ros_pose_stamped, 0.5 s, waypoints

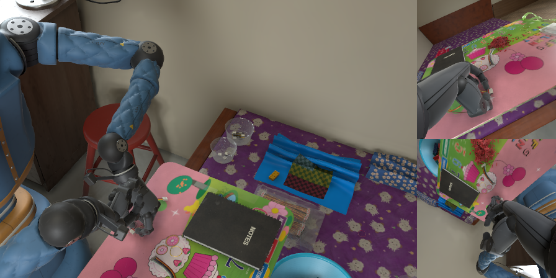R 605 20 498, 5 100 -4, -8 -3 -100, 5, tips 17 31 108, 25 61 109, 6 44 75, -13 40 67. L 554 57 257, -3 -30 -95, -100 3 2, 0, tips 17 -33 108, 25 -55 109, 6 -44 63, -13 -42 57. Camera 963 -453 1254, -28 64 -72, 90 43 4
right_pose: {position: {x: 0.6050, y: 0.0195, z: 0.4976}, orientation: {x: -0.718, y: 0.046, z: 0.007, w: 0.694}}
right_gripper: {position: 0.0046}
right_thumb: {thumb_x: 0.0168, thumb_y: 0.0314, thumb_z: 0.1077}
right_index: {index_x: 0.0252, index_y: 0.0611, index_z: 0.1086}
right_middle: {middle_x: 0.0056, middle_y: 0.0438, middle_z: 0.0747}
right_ring: {ring_x: -0.0131, ring_y: 0.0400, ring_z: 0.0666}
left_pose: {position: {x: 0.5542, y: 0.0575, z: 0.2573}, orientation: {x: 0.690, y: -0.708, z: 0.098, w: 0.117}}
left_gripper: {position: 0.0005}
left_thumb: {thumb_x: 0.0171, thumb_y: -0.0327, thumb_z: 0.1075}
left_index: {index_x: 0.0247, index_y: -0.0550, index_z: 0.1087}
left_middle: {middle_x: 0.0056, middle_y: -0.0443, middle_z: 0.0633}
left_ring: {ring_x: -0.0135, ring_y: -0.0421, ring_z: 0.0568}

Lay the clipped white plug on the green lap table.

right_pose: {position: {x: 0.6050, y: 0.0197, z: 0.4976}, orientation: {x: -0.718, y: 0.046, z: 0.007, w: 0.694}}
right_gripper: {position: 0.0044}
right_thumb: {thumb_x: 0.0169, thumb_y: 0.0315, thumb_z: 0.1077}
right_index: {index_x: 0.0256, index_y: 0.0605, index_z: 0.1086}
right_middle: {middle_x: 0.0056, middle_y: 0.0441, middle_z: 0.0744}
right_ring: {ring_x: -0.0132, ring_y: 0.0400, ring_z: 0.0668}
left_pose: {position: {x: 0.5542, y: 0.0574, z: 0.2573}, orientation: {x: 0.689, y: -0.708, z: 0.098, w: 0.118}}
left_gripper: {position: 0.0089}
left_thumb: {thumb_x: 0.0170, thumb_y: -0.0260, thumb_z: 0.1075}
left_index: {index_x: 0.0258, index_y: -0.0638, index_z: 0.1086}
left_middle: {middle_x: 0.0056, middle_y: -0.0438, middle_z: 0.0674}
left_ring: {ring_x: -0.0134, ring_y: -0.0407, ring_z: 0.0599}
